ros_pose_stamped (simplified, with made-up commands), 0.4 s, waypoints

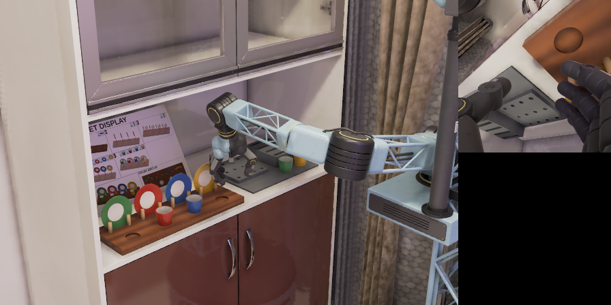R 558 462 106, 19 -30 -93, 64 76 -11, 64, tips 0 -45 176, 30 43 178, 0 43 178, -30 43 178. Camera -949 1700 970, 72 -58 -37, -63 -77 -1
pose: {position: {x: 0.5576, y: 0.4617, z: 0.1064}, orientation: {x: 0.330, y: 0.926, z: -0.111, w: 0.143}}
gripper: {position: 0.0640}
thumb: {thumb_x: 0.0000, thumb_y: -0.0448, thumb_z: 0.1757}
index: {index_x: 0.0303, index_y: 0.0426, index_z: 0.1781}
middle: {middle_x: 0.0000, middle_y: 0.0426, middle_z: 0.1781}
ring: {ring_x: -0.0303, ring_y: 0.0428, ring_z: 0.1778}

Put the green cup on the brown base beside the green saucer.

pose: {position: {x: 0.5876, y: 0.3195, z: 0.0967}, orientation: {x: 0.288, y: 0.944, z: -0.058, w: 0.151}}
gripper: {position: 0.0644}
thumb: {thumb_x: 0.0000, thumb_y: -0.0456, thumb_z: 0.1758}
index: {index_x: 0.0303, index_y: 0.0424, index_z: 0.1781}
middle: {middle_x: 0.0000, middle_y: 0.0431, middle_z: 0.1782}
ring: {ring_x: -0.0303, ring_y: 0.0432, ring_z: 0.1778}
